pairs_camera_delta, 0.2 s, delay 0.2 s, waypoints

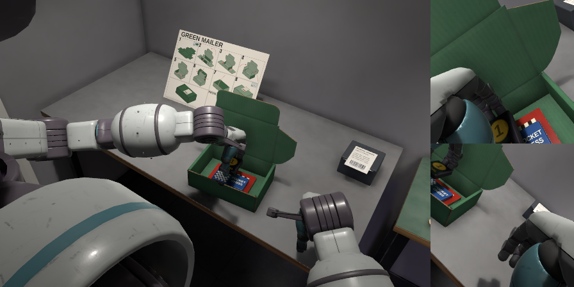R 225 226 900, -2 75 66, 36 -61 70, 60, tips 21 17 153, 30 98 154, 6 98 154. L 54 62 1139, -1 76 65, -47 57 -68, 64, tips 21 -16 153, 30 -100 155, 6 -100 154. Base. Camera 900, 2 -75 -66

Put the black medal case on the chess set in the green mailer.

R: position x=+0 y=+1 z=+0 grip=+1 thumb thumb_x=+0 thumb_y=+0 thumb_z=+0 index index_x=+0 index_y=+0 index_z=+0 middle middle_x=+0 middle_y=+0 middle_z=+0 | L: position x=-2 y=+32 z=+29 rotation rx=+0.3 ry=-0.1 rz=+0.1 grip=-15 thumb thumb_x=+1 thumb_y=-23 thumb_z=-3 index index_x=+0 index_y=+15 index_z=-1 middle middle_x=+0 middle_y=+9 middle_z=-2 | base forward=-1 left=+0 turn_left=+0.0
